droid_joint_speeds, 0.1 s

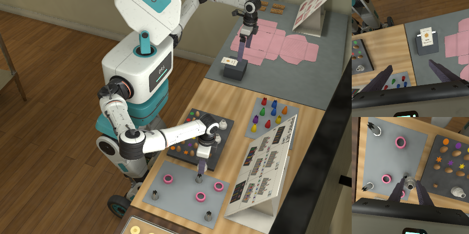R joints 105 45 -108 105 -81 81 -133, 451 -208 80, 0 -1 -100, -19 98 -1, 41. L joints -11 116 20 97 116 -94 15, 390 459 233, 0 0 -100, 0 100 0, 128. Torso joints 295. Base. Camera 698 -1017 1223, -30 64 -71, 90 44 2

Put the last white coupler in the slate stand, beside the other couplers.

[-0.12, -0.52, 0.14, -0.11, 0.04, -0.08, -0.09, 0.76, -0.01, 0.01, 0.01, 0.00, 0.01, 0.00, 0.00, 0.00, -0.001, 0.000, 0.000, 0.00]
